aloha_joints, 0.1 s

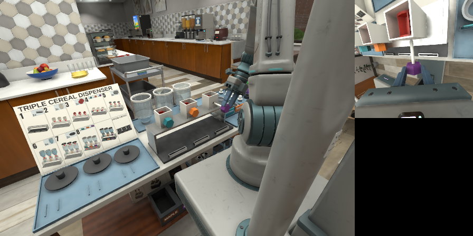R joints 38 20 -6 125 28 60 -67, 354 -158 164, 2 51 -86, 7 -86 -50, 37. Torso joints 527. Base. Camera -144 337 502, 78 -37 -50, -46 -88 -7
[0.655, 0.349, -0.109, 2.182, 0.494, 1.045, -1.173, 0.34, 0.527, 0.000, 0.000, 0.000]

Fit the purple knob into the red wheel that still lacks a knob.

[0.638, 0.369, -0.098, 2.150, 0.507, 1.042, -1.149, 0.27, 0.527, 0.000, 0.000, 0.000]
